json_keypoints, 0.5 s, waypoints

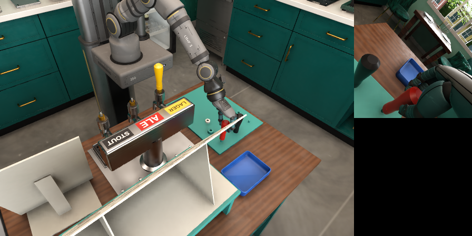R 616 75 102, 1 -1 -100, 100 0 1, 20, tips 12 22 104, 21 55 105, 5 55 105. Base. Camera 968 -458 747, -54 46 -71, 63 77 2
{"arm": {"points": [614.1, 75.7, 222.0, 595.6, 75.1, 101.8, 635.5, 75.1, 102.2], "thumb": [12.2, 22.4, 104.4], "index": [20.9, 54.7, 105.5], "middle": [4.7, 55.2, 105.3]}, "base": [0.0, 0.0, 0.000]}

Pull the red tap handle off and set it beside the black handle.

{"arm": {"points": [610.9, 77.0, 211.0, 601.1, 75.8, 90.8, 626.1, 75.7, 91.3], "thumb": [14.1, 39.4, 99.5], "index": [18.9, 45.7, 102.9], "middle": [4.5, 46.7, 102.2]}, "base": [0.1, 0.0, 0.000]}
